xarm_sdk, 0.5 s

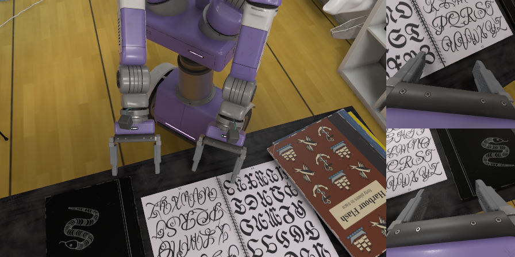R 614 208 58, 61 41 -68, 62 -78 9, 94. L 499 372 31, 64 13 -76, 27 -96 6, 94. Camera 822 503 754, -47 -29 -83, -54 84 1
right.set_servo_cartesian([613.8, 208.0, 58.0, 172.1, -47.0, 44.5])
right.set_gripper_position(850)
left.set_servo_cartesian([499.5, 371.6, 31.0, 175.6, -40.8, 18.5])
left.set_gripper_position(850)

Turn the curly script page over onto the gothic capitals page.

right.set_servo_cartesian([654.2, 250.4, 51.0, 170.7, -40.8, 40.5])
left.set_servo_cartesian([499.3, 371.7, 15.5, 175.6, -40.9, 18.5])
